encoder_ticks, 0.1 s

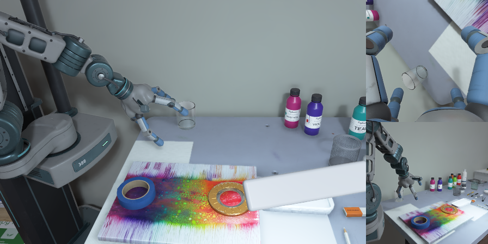R joints 79 -126 1 132 -4 8 -140, 372 173 166, 37 51 -78, -90 -3 -44, 146, tips 0 -83 157, 82 0 158, 0 83 158, -82 0 158. Torso joints 508. Camera 824 -513 634, -42 75 -51, 89 44 -8
2941,620,2061,3553,1998,2139,454,146,0,-83,157,82,0,158,0,83,158,-82,0,158,508

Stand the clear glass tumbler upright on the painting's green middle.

2795,665,2071,3544,2007,2135,465,147,0,-83,157,82,0,158,0,83,158,-82,0,158,508
